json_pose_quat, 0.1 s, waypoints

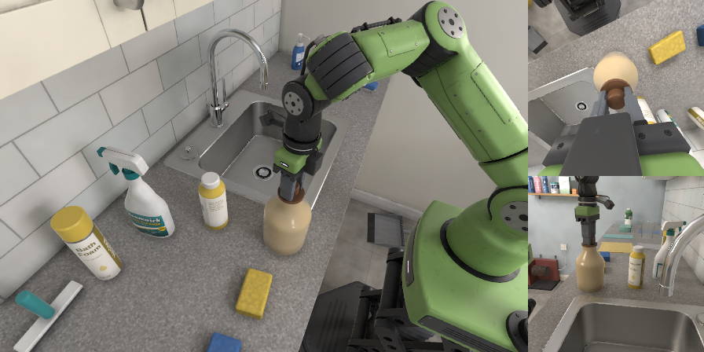R 419 78 201, 0 0 -100, 19 98 0, 30. Camera 319 470 656, 27 -63 -73, -90 -43 4
{"arm": {"position": [0.419, 0.078, 0.201], "rotation": [0.001, 0.096, 0.995, 0.001], "gripper": 0.030}}

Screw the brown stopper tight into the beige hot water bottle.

{"arm": {"position": [0.420, 0.077, 0.201], "rotation": [0.001, 0.096, 0.995, 0.003], "gripper": 0.045}}
